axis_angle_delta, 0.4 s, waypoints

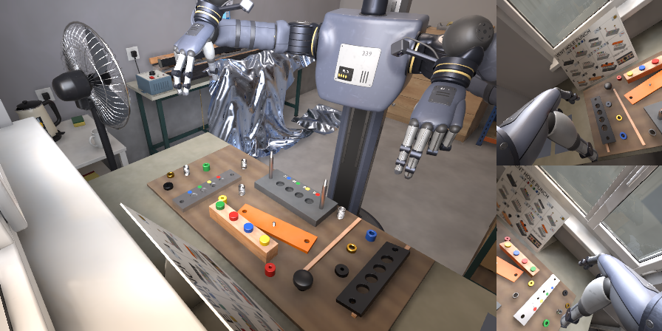R 559 -246 343, 0 0 -100, 100 0 0, 96, tips 15 -12 123, 24 105 124, 6 106 125, -10 40 67, -21 38 62. L 508 250 283, 0 0 -100, -100 0 0, 96, tips 15 12 123, 24 -105 124, 6 -106 125, -10 -40 66, -21 -39 60. Base. Camera 1083 280 596, -67 -48 -57, -58 81 -1

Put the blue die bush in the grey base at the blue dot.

right position: 0.0 0.0 0.0; thumb: 0.0 0.0 0.0; index: 0.0 0.0 0.0; middle: -0.1 0.0 0.0; ring: 0.0 0.0 0.0; little: 0.1 0.0 -0.2
left position: -0.5 -0.6 -4.6; rotation: 0.01 -0.03 -1.00 7.4; gripper: 7.0; thumb: 0.0 -1.9 0.2; index: 0.0 1.9 0.1; middle: 0.0 1.8 0.0; ring: 0.0 -0.1 0.0; little: 0.0 0.0 0.0
base: 0.0 0.0 0.0
